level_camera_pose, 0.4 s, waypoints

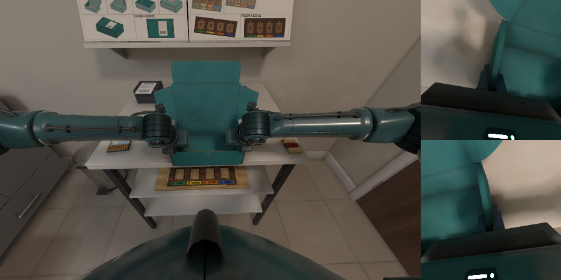R 101 399 394, -1 83 56, 100 -1 4, 9. L -124 399 385, -2 83 56, 100 0 4, 9. Base. Head -1 44. Camera 429, 0 70 72, 100 0 0
R525600348499583556600499504009 L469600346498583556600500504009 B500500500 E500500

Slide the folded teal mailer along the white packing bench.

R528600363499583555600498504000 L472600361498582557600500504000
